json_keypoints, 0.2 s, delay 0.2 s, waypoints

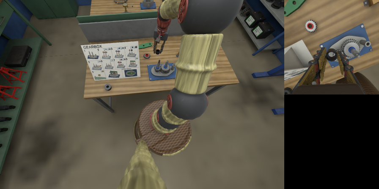R 503 -237 215, 4 -2 -100, -72 -69 -1, 30. Camera 26 162 841, 32 -17 -93, -47 -88 0
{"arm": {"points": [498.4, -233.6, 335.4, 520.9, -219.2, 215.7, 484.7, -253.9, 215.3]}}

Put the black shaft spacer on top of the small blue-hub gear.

{"arm": {"points": [441.5, -220.7, 335.7, 451.5, -216.6, 215.8, 438.6, -231.9, 215.9]}}
